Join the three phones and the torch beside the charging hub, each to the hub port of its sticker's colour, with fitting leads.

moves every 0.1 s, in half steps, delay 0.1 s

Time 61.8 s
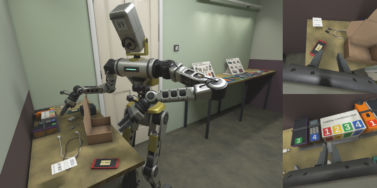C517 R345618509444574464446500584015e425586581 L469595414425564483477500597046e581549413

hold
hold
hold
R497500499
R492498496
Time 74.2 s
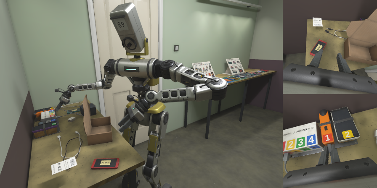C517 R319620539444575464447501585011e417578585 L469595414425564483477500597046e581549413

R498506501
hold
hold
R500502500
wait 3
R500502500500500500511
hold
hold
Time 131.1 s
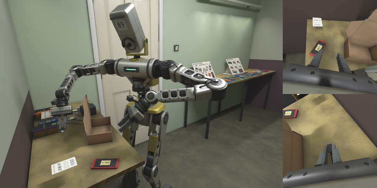C517 R378613452513582445402501478015e371543547 L469595414425564483477500597046e581550414

R458482608502542499500
R456482609500544500500
R455484607498546501500e554468593
R454490603498544501500e558474581
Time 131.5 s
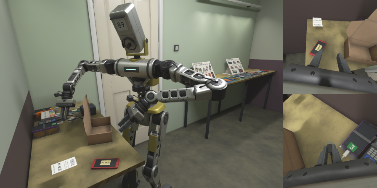C517 R368609476494583444401500511015e379535569 L469595414425564483477500597046e581550414

R451494600496544501500e561480572
R449500595492542503500
R447506591491540503500
R444510588491540505500
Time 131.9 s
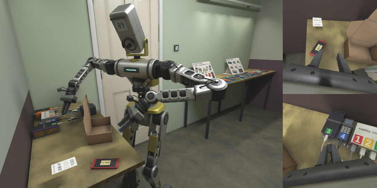C517 R357608497475580445409501542015e392530585 L469595414425564483477500597046e581550414

R441512586492540507500
R441512585490540508500
R441512586490540508500
R443512586493538509500
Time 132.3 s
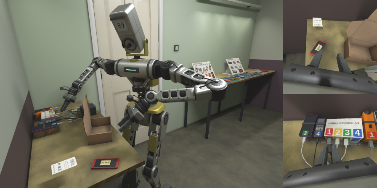C517 R344611517455574450427501568015e403531593 L469595414425564483477500597046e581550414

R446514581494536508500
R452524555496528508500
R461532527498518505500
R470532506
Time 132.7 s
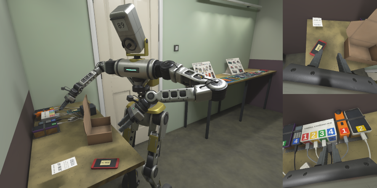C517 R333615531440569460445500583015e411541598 L469595414425564483477500597046e581550414

R479528495500502500500
R489518493
hold
hold
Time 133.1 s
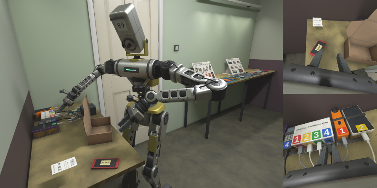C517 R329620530439569461447501584015e408547596 L469595414425564483477500597046e581550414

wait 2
R496500499
R493498498501500502500
R492500496
R492500496
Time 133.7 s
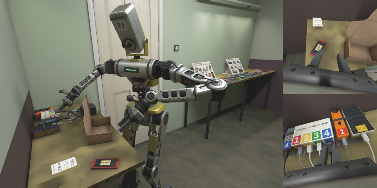C517 R328620530438568461446500584015e407547595 L469595414425564483477500597046e581550414

R492500494
R492498494
R492498494
R488498491
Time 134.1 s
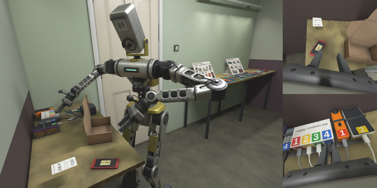C517 R327620530439569461447500585015e406547594 L469595414425564483477500597046e581550414

R486498490
R481498490497500503500
R478498486
R476498485498500505500
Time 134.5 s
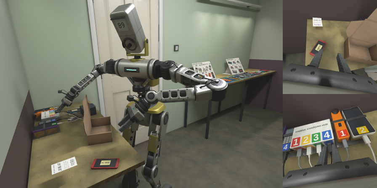C517 R327620529439569461447500585015e405546594 L470595414425564483477500597046e581550414

R472498482496500508500
R467498480
R465498479
R465498479496500508500
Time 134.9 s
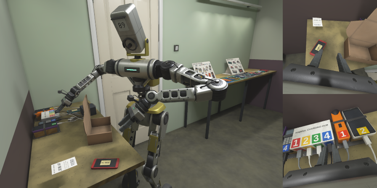C517 R326620529438568461447500585015e405548593 L470595415425564483477500597046e581550414

R496504499500500500500
hold
hold
hold
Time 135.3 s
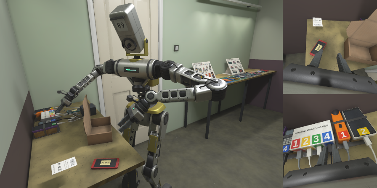C517 R325620529438569461447500585015e405547594 L469595414425564483477500597046e581550414

R495504498
hold
hold
R498504501
R500504500
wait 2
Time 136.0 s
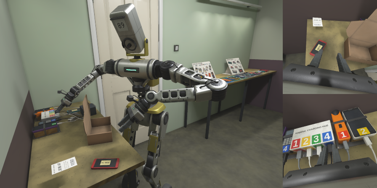C517 R325620529438568461447500585015e405548594 L469595414425564483477500597046e581550414

R500504500500500500511
hold
hold
hold
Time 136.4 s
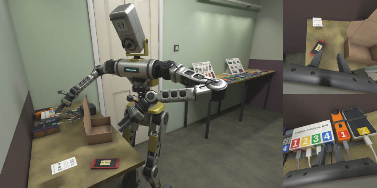C517 R325621529438568461447500585026e405548594 L469595414425564483477500597046e581550414

R503496501
R508480506
R517460511
R530440519
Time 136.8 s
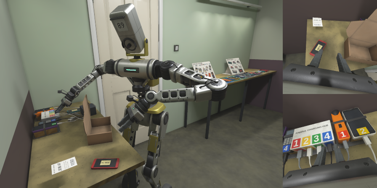C517 R326619529438568461447500585026e406547594 L469595414425564483477500597046e581550414

R544430527
R557432535
R565438539
R562444537
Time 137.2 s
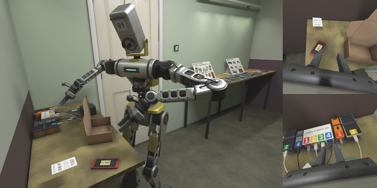C517 R336605535438568462447500585026e417536601 L469595414425564483477500597046e581550414

R554454534
R538468525
R524480515
R511492507
